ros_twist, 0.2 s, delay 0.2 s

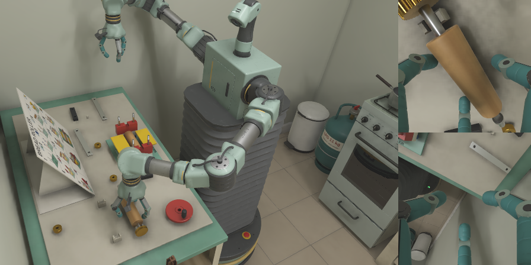R 402 -379 1146, 0 0 -100, -1 -100 0, 54, tips 0 -35 146, 30 17 146, -30 17 147. L 565 206 860, 0 0 -100, 100 -1 0, 77, tips 0 47 146, 41 -24 146, -40 -23 146. Base. Camera 828 930 1847, -44 -64 -63, -86 50 9

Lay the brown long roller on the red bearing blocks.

right_twist: {linear: {x: 0.000, y: 0.000, z: 0.000}, angular: {x: 0.00, y: 0.00, z: 0.00}}
right_gripper: {position: 0.055}
right_thumb: {thumb_x: 0.000, thumb_y: 0.000, thumb_z: 0.000}
right_index: {index_x: 0.000, index_y: 0.000, index_z: 0.000}
right_middle: {middle_x: 0.000, middle_y: 0.000, middle_z: 0.000}
left_twist: {linear: {x: 0.000, y: 0.000, z: 0.000}, angular: {x: 0.00, y: 0.00, z: 0.00}}
left_gripper: {position: 0.050}
left_thumb: {thumb_x: 0.000, thumb_y: -0.096, thumb_z: 0.000}
left_index: {index_x: -0.059, index_y: 0.035, index_z: 0.000}
left_middle: {middle_x: 0.061, middle_y: 0.036, middle_z: 0.000}
cmd_vel: {linear: {x: 0.000, y: 0.000}, angular: {z: 0.00}}
